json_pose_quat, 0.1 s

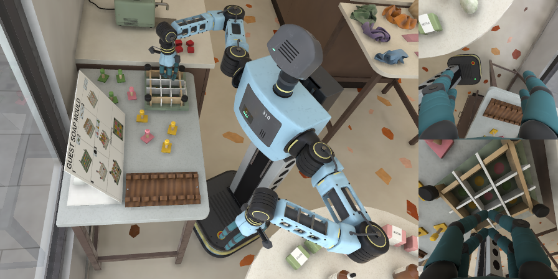R 212 -464 979, -8 11 -99, -81 -59 0, 0, tips 18 -6 131, 19 6 131, -19 6 132, -19 -6 132. L 345 296 1050, 0 0 -100, 100 -5 0, 112, tips 19 66 131, 19 -66 131, -19 -66 131, -19 66 131. Base. Camera 746 455 2031, -40 -42 -81, -85 50 16
{"right": {"position": [0.212, -0.464, 0.979], "rotation": [0.032, -0.888, 0.454, 0.061], "gripper": 0.000, "thumb": [0.018, -0.006, 0.131], "index": [0.019, 0.006, 0.131], "middle": [-0.019, 0.006, 0.132], "ring": [-0.019, -0.006, 0.132]}, "left": {"position": [0.345, 0.296, 1.050], "rotation": [0.001, 0.726, 0.688, 0.001], "gripper": 0.112, "thumb": [0.019, 0.066, 0.131], "index": [0.019, -0.066, 0.131], "middle": [-0.019, -0.066, 0.131], "ring": [-0.019, 0.066, 0.131]}, "base": [0.000, 0.000, 0.000]}

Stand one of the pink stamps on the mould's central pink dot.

{"right": {"position": [0.215, -0.465, 0.982], "thumb": [0.018, -0.004, 0.129], "index": [0.019, 0.004, 0.129], "middle": [-0.019, 0.002, 0.129], "ring": [-0.019, -0.001, 0.129]}, "base": [0.000, 0.000, 0.001]}
